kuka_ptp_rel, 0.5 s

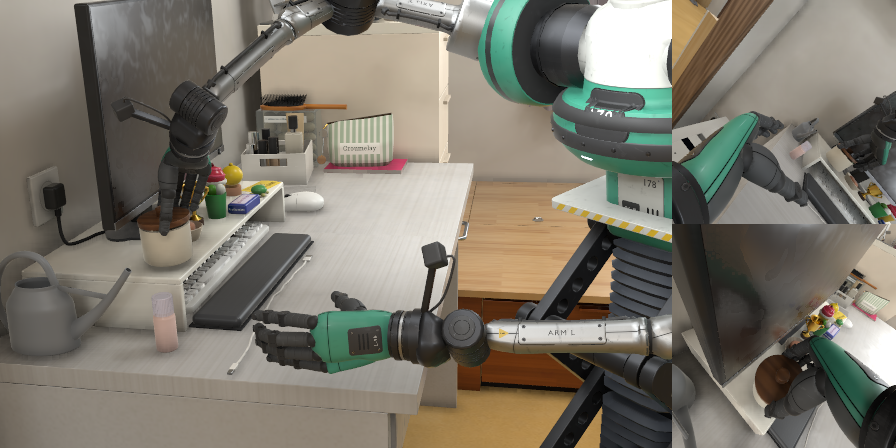R joints -57 143 35 72 87 -81 147, 596 -446 167, 25 -10 -96, -39 -92 0, 74, tips 14 1 126, 21 94 128, 4 88 126, -12 91 122, -28 92 108. L joints 38 22 -58 83 -8 4 133, 548 -115 114, 4 -100 -7, -100 -4 0, 96, tips 15 12 123, 21 -106 124, 4 -106 125, -13 -107 122, -28 -104 102. Torso joints 237. Camera 1020 734 534, -51 -81 -30, -84 54 -4

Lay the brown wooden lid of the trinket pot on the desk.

R: PTP_REL {A1 7.67, A2 -4.85, A3 2.55, A4 24.99, A5 -10.65, A6 0.88, A7 2.74}
R: GRIP(57.6)
R: SET_thumb({thumb_x 1.1, thumb_y 1.4, thumb_z 0.5})
R: SET_index({index_x -0.4, index_y -1.7, index_z 0.0})
L: PTP_REL {A1 0.30, A2 0.07, A3 -0.16, A4 0.12, A5 0.10, A6 -0.19, A7 0.14}
SET_torso({t1 -1.5})
